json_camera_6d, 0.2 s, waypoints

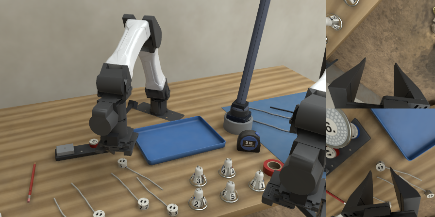R -121 128 1007, -1 88 48, 99 7 -11, 48. L 293 208 733, 1 87 49, 86 24 -44, 75. Camera 643, 0 -88 -48
{"right": {"position": [-0.121, 0.128, 1.007], "rotation": [0.128, -0.475, 0.871, 0.992, 0.067, -0.109], "gripper": 0.048}, "left": {"position": [0.293, 0.208, 0.733], "rotation": [0.502, -0.429, 0.750, 0.865, 0.237, -0.443], "gripper": 0.075}}

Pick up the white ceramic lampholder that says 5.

{"right": {"position": [-0.122, 0.137, 1.007], "rotation": [0.133, -0.463, 0.876, 0.991, 0.069, -0.113], "gripper": 0.048}, "left": {"position": [0.293, 0.208, 0.733], "rotation": [0.502, -0.429, 0.750, 0.865, 0.237, -0.443], "gripper": 0.075}}
